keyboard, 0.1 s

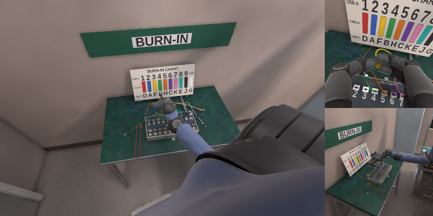R -17 774 699, -18 62 76, 96 -6 28, 1, tips 0 -16 160, 15 2 159, -15 14 161. Base. Head -35 50. Camera 952, 0 77 64, 100 0 0

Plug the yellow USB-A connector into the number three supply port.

> a3 f15 s12 x1
